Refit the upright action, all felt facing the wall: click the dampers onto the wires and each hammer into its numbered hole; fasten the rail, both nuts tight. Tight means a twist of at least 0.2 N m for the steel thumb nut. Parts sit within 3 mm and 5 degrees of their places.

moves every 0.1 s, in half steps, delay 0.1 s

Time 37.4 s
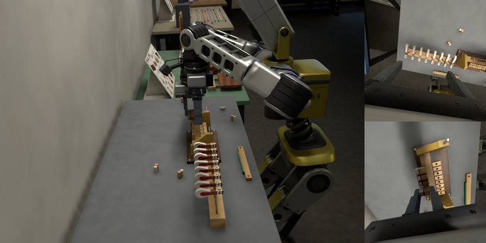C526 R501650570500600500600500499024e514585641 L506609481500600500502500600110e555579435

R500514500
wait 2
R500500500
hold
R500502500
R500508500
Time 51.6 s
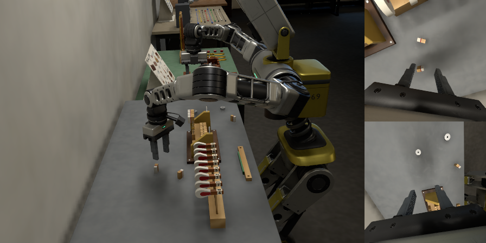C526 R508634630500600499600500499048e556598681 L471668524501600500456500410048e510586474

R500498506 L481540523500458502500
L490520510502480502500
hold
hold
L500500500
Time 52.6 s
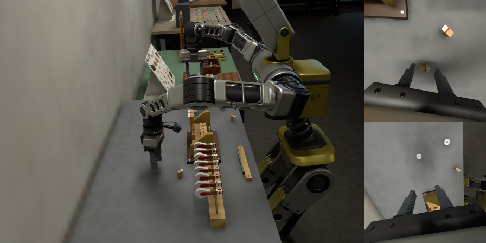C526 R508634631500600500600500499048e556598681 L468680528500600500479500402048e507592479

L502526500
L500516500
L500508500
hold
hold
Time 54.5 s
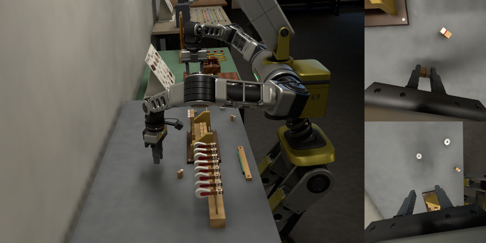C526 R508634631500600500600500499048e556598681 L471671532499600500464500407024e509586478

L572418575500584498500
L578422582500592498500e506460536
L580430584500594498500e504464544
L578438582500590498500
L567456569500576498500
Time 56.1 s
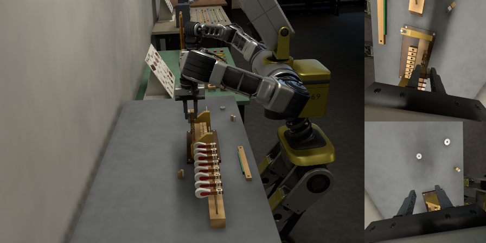C526 R508634631500600500600500499048e556598681 L501650563500600500400500501024e509578494

L500506498
L500504498500500500500
L500508500
L500510500
hold
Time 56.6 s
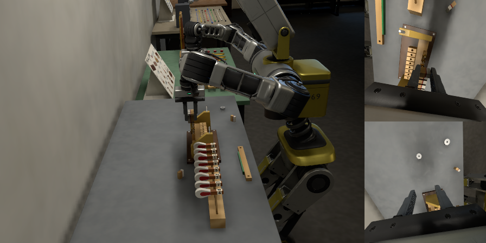C526 R508634631500600500600500499048e556598681 L501652563500600500400500501024e508579494

L500502500
hold
hold
L500508500
L500516500
L500522500
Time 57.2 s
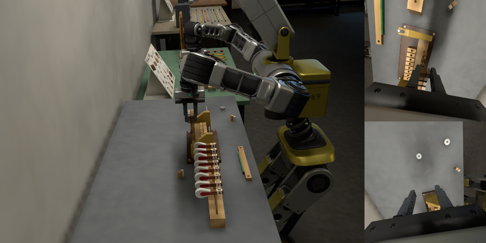C526 R508634631500600500600500499048e556598681 L501654563500600500400500501024e508580494

L500520500
L500518500
L500516500
L500510500
L500504500
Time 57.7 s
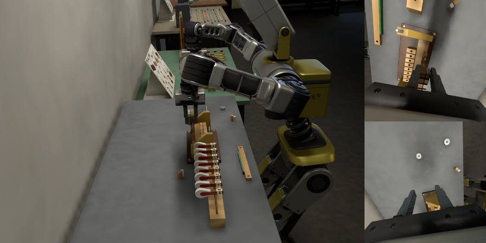C526 R508634631500600500600500499048e556598681 L501655563500600500400500501024e508580494

hold
hold
L500500500
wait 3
L500500500500500500524
hold
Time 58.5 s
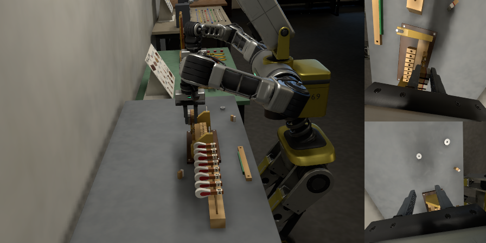C526 R508634631500600500600500499048e556598681 L501655563500600500400500501032e508580494

hold
hold
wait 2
L500484500
L500468500500502500500
L500464496500506500500
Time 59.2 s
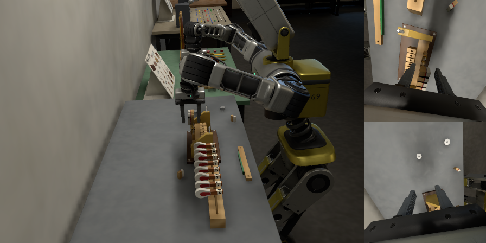C526 R508634631500600500600500499048e556598681 L501651563500600500400500502048e508579494

L497470488502516500500
L493482474504538500500
L488494459504560498500
L483502447506578496500
L481506439508590496500
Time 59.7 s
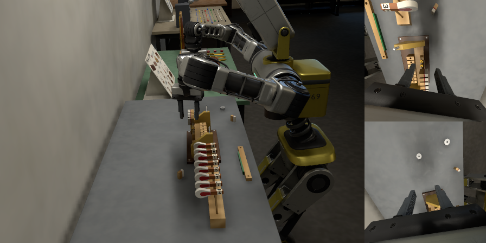C526 R508634631500600500600500499048e556598681 L499647554502600504410500543048e509582482

L481510435508596494500e509536434
L483512433506596492500e511532441
L483514433504596492500e510534451
L481514431502596492500e508532462
L481516431502598492500e509526470
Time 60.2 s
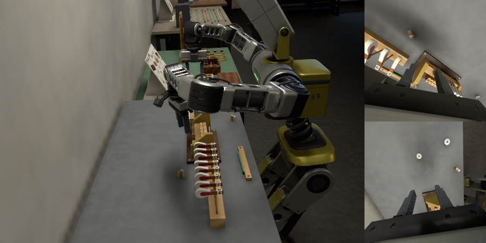C526 R508634631500600500600500499048e556598681 L494650536513599503478500597048e512591467

L483520431500596490500
L483524433498590490500
L483526441498580492500
L488536457498560496500
L493546474498538498500
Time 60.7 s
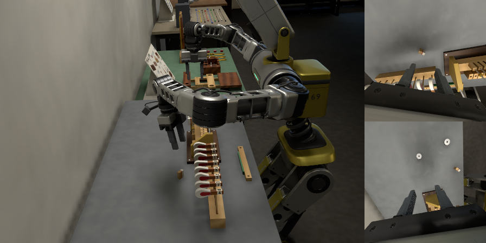C526 R508634631500600500600500499048e556598681 L489658520517598490551499586048e513598462

L495560488498518498500
L498570496e494526504
L500568500
L500556500
L500532502
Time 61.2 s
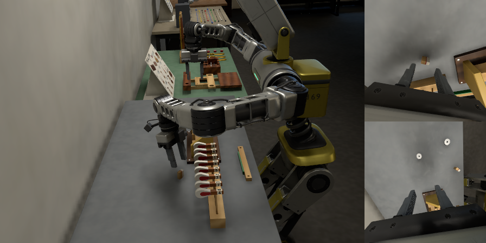C526 R508634631500600500600500499048e556598681 L489674518518598488558500581048e512605463

hold
L500500500
hold
L500502500
L498512500500502502500
L498526498500504502500
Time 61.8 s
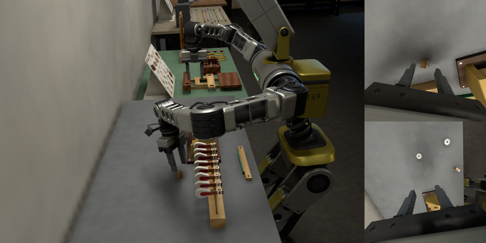C526 R508634631500600500600500499048e556598681 L489677518517598488558500581048e512606463

L498534498500504500500
L500534500
L500526500
L500516500
hold
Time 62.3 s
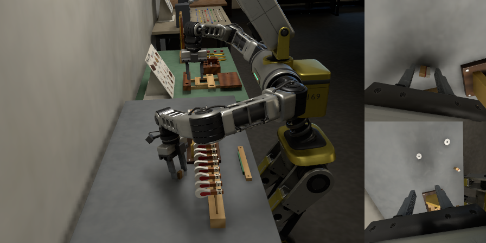C526 R508634631500600500600500499048e556598681 L489684518517598488560500580048e511610464

hold
hold
L500500500500500500464
hold
hold
hold
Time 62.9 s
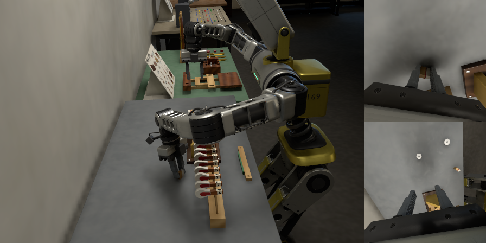C526 R508634631500600500600500499048e556598681 L489684518517598487560500580024e511610464

hold
hold
L500478500
L500456500
L500436500
L500424500
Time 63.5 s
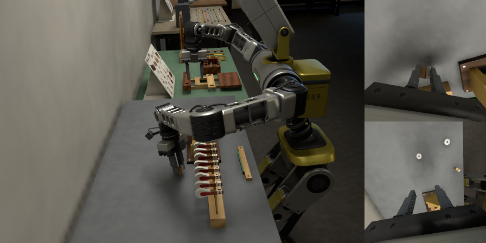C526 R508634631500600500600500499048e556598681 L488676518516598488560500580024e512606463

L500422502500498500500
L502426506500492500500e504460500
L507438518500472500500e500462508
L514450533500450500500
L518460551500426498500
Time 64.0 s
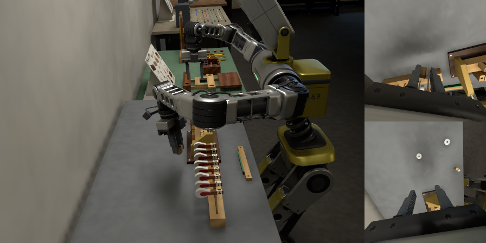C526 R508634631500600500600500499048e556598681 L490658522518598491542500591024e513597463

L521466563500406500500
L523470569500396500500
L523472571502394500500e499474514
L521474571502392500500e501468514
L521474569500392500500e501466518
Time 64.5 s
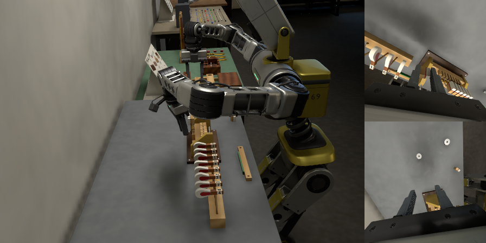C526 R508634631500600500600500499048e556598681 L496649540518598510451500587024e511591468

L519478569500394500500e501464522
L517482567502396500500e501458528
L515486559502404500500
L514492547500420500500
L509504532500446500500
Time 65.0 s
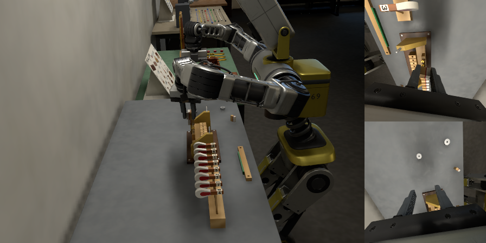C526 R508634631500600500600500499048e556598681 L501645557503598520401500516024e512580476

L505514518500470500500
L500524508500486500500
L500528502
L500518500
hold
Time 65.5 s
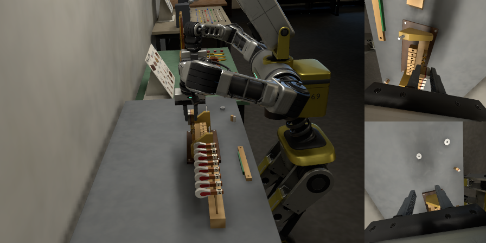C526 R508634631500600500600500499048e556598681 L501650559501598520400500501024e511581479

hold
L500502498
L498506498
L500512498
L500514500
hold
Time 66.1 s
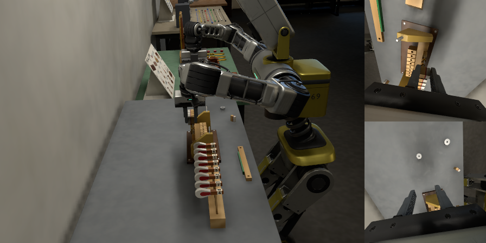C526 R508634631500600500600500499048e556598681 L501652559501598520400500501024e510582479

hold
L500500500
hold
L500502500
L500508500
L500516500
L500520500
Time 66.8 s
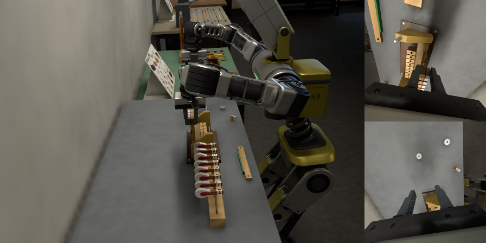C526 R508634631500600500600500499048e556598681 L501654559501598520400500501024e510583479

L500520500
L500520500500500500500
L500516498
L500512498
L500506498
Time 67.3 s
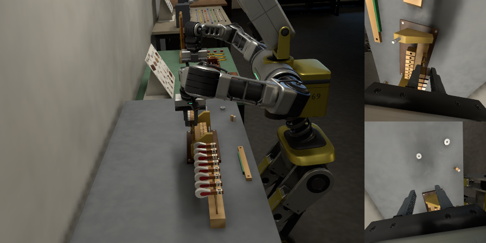C526 R508634631500600500600500499048e556598681 L501655559501598521400500501024e510583479

L500504500
hold
hold
hold
L500500500500500500500
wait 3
L500500500500500500524
hold
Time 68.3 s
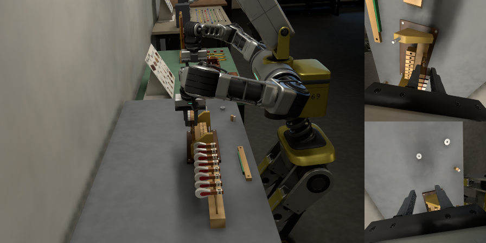C526 R508634631500600500600500499048e556598681 L501655559501598521400500501041e510583479

hold
hold
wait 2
L500486500
L500472500
L500456498
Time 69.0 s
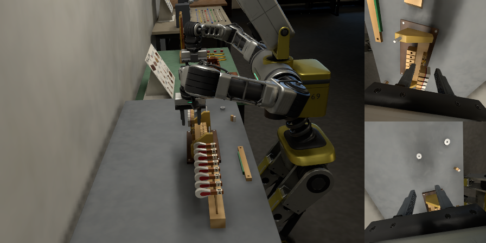C526 R508634631500600500600500499048e556598681 L501652559500598521400500501048e510582478

L500444500
L500438500
L500440500
L500450500
L500462500
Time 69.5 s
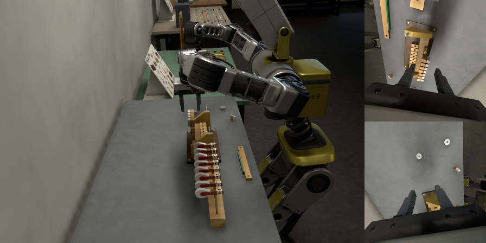C526 R508634631500600500600500499048e556598681 L501637559500598521400500501048e513576477

L500480500
hold
hold
B499500500
B491500498
B477500494
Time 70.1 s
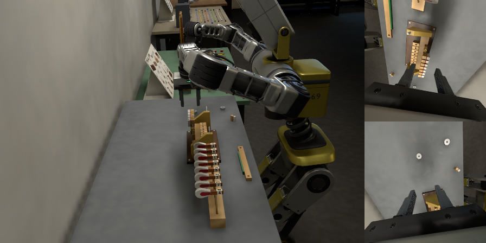C526 R509634631500600500600500498048e558598681 L502634559501598521400500502048e515575477

B462500490
B451501488
B446501487
B448501487
B456500488
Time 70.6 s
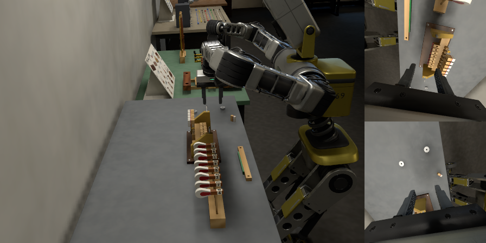C526 R538634634500600500600500494048e588598682 L528634562501598521400500506048e536575480

B468500492
B484500496
hold
hold
hold
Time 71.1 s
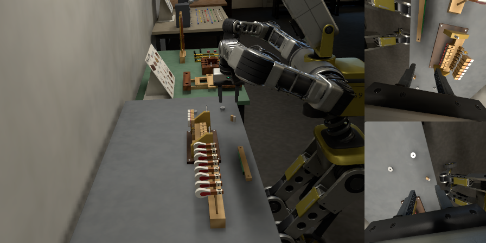C526 R548634634500600500600500492048e599598682 L536634563502598521400500508048e544575480

hold
hold
hold
R500510498500488500500 L499500488
R502524498500474500500 L501500472498500500500
R502536494500450500500 L499500444496500500500
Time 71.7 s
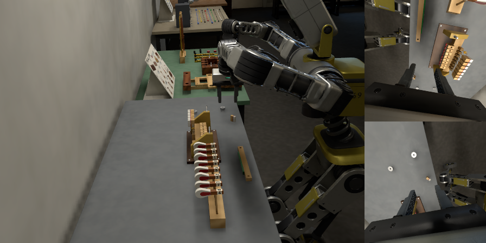C526 R548635634500600500600500499048e599599682 L537634561502598521400500508048e545576478

R502544492500428500500 L500500420494500500500
R504550490500412500500 L499500398492500500500
R505554488500402500500 L501500386490500500500e544512414
R503556488500396500500 L500500382490500500500e554514413
R503558488500396500500 L500498380490500500500e558520417
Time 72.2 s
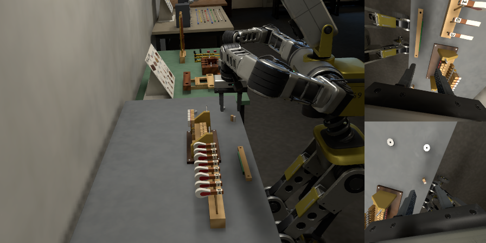C526 R549649632500600500573500568048e599603682 L537634536501599515400500507048e555579456

R504560490498396500500 L500498378488500501500e560528421
R504560490498396500500 L500500378488500501500e565532427
R505558488500398502500 L500500380488500501500e567536435
R505554488500398502500 L500500382490500500500e567538445
R504550490500406500500 L499498392490500500500
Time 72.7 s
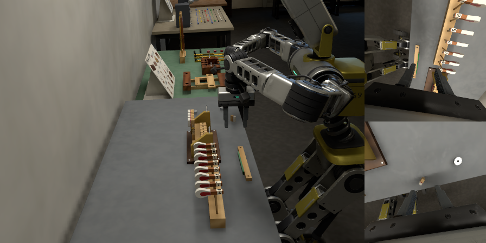C526 R550665629500600500485500599048e598607682 L537634504500600506400500507048e573588436

R502548492500418500500 L500500408490500500500
R502538494500440500500e490504500 L499500436
R502528496500462500500e494502500 L498498460496500500500
R500514498e496502500 L499498480
R500506500500496500500
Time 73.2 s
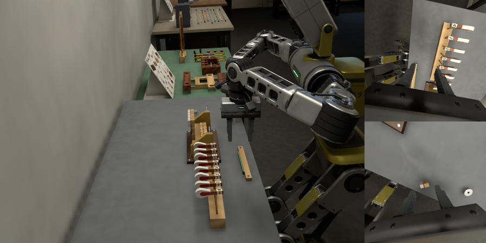C526 R551675627500600500433500574048e596608682 L537634485500600501400500507048e582594431

hold
hold
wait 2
R498500500 L498500500
hold
hold
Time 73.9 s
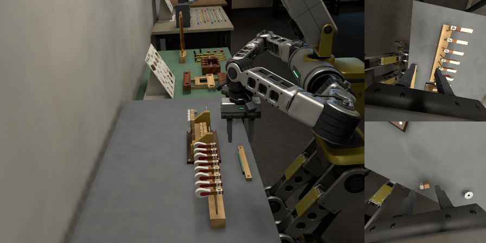C526 R550675627500600500433500574048e596608682 L537634485500600500400500507048e582594431

hold
R500512500
R502528498
R502536500500502500500
R500534500
